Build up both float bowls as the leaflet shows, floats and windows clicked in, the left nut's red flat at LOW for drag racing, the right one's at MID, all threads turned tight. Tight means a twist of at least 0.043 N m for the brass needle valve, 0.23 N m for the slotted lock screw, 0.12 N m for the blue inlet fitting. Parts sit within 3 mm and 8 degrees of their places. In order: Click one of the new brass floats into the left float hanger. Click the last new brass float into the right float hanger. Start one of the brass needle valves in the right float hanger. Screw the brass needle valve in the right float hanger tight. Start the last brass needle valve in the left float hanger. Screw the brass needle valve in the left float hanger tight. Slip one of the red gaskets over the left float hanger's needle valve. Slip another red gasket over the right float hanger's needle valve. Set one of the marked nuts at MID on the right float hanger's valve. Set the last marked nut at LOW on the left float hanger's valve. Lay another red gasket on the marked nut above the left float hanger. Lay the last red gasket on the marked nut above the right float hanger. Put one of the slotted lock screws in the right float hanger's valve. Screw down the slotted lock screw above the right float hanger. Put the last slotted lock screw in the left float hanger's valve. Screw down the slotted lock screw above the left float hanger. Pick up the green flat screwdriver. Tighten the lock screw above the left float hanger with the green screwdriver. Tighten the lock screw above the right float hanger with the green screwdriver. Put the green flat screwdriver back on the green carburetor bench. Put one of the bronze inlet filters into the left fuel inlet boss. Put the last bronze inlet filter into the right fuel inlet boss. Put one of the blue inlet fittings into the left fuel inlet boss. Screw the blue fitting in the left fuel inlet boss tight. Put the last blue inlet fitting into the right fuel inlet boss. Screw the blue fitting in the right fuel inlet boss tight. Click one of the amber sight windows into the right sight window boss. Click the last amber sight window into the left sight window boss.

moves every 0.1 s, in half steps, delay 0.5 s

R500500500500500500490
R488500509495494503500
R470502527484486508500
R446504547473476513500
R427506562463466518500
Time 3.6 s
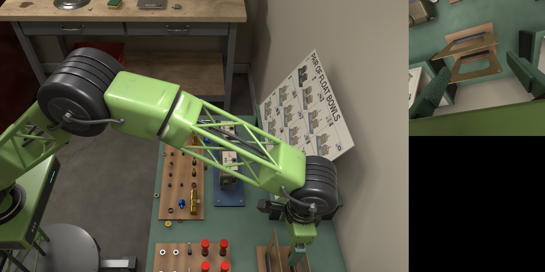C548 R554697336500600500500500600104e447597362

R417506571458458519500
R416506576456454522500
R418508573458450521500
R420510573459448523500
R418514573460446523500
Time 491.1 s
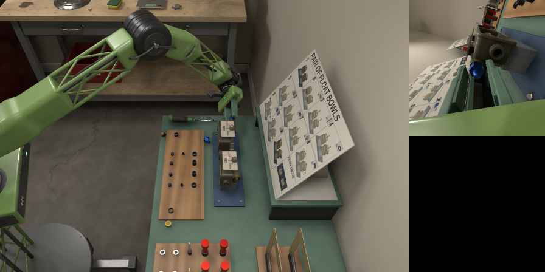C548 R528718461500500400446584500033e456639480

R500500500500500578500
R500500500500500580500
R500500500500500580500
R500500500500500580500
R500500500500500580500
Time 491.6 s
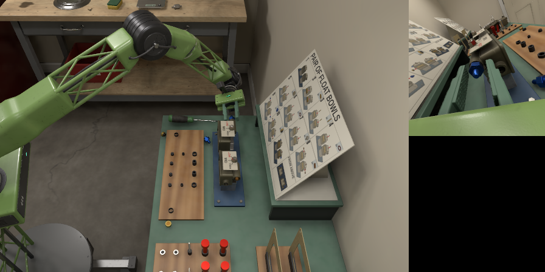C548 R528718461500500400402522500033e456639480

R500500500500500580500
R500500500500500580500
R500500500500500578500
R500500500500500578500
R500500500500500580500
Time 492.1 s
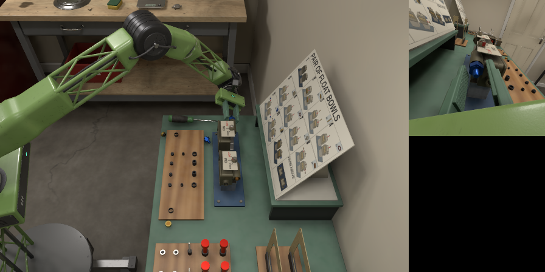C548 R528718461500500400415448500033e456639480

R500500500500500580500
R500500500501500554500
R500500500499500522500
hold
R500502500500500500484
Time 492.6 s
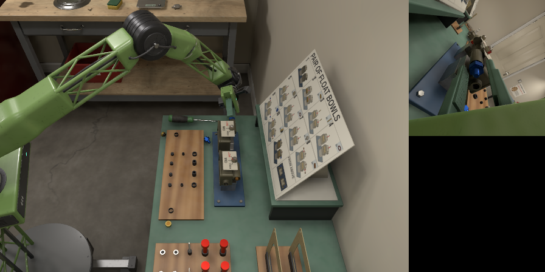C548 R528718461500500400475403500033e456639480

R500500500
hold
hold
R500500500500500498500
R500500500501500474494
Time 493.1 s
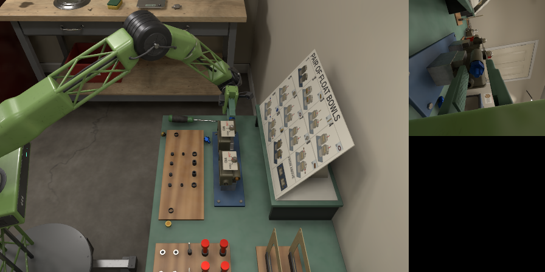C548 R528718461500500400509400500033e456639480

R500500500499500442500
R500500500500500426500
R500500500500500420500
R500500500500500420500
R500500500500500420500
R500500500500500420500
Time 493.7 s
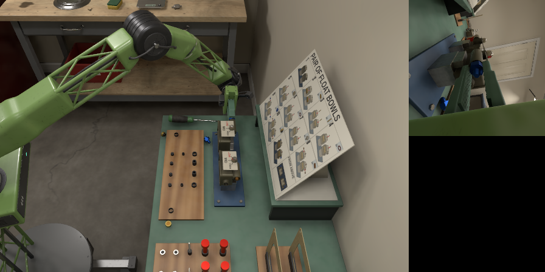C548 R528718461500500400505400500022e456639480

R500498500498500420500
R500498500498500420500
R500498500500500420500
R500498500500500422500
R498498500500500422500
